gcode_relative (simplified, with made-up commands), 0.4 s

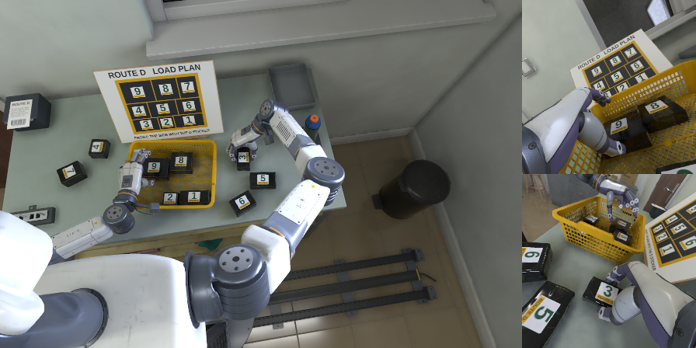R 504 -268 21, -32 4 -95, 14 99 0, 43, tips 15 17 124, 24 75 125, 7 75 125, -10 42 57, -22 42 51. L 497 55 65, 57 -23 -79, -81 1 -58, 86, tips 15 3 124, 24 -97 126, 7 -98 125, -10 -40 66, -21 -39 59. Base. Camera 46 -255 1052, 35 -6 -93, -15 -99 1

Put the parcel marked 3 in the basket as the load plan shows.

T1 G91 G1 X-0.4 Y0.2 Z15.7 A0.0 B0.0 C0.0 S28.6
T2 G91 G1 X11.9 Y-1.4 Z-0.4 A0.0 B0.0 C0.0 S86.0
